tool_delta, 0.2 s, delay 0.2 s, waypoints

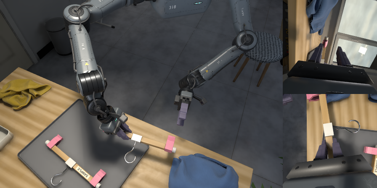R -87 765 371, 46 87 -15, -32 0 -95, 21. L 147 759 431, -26 1 -97, 4 -100 -2, 46. Camera 1630, -3 80 60, 100 3 0

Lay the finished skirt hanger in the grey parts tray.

R456497488496500508480 L497515469500500499500
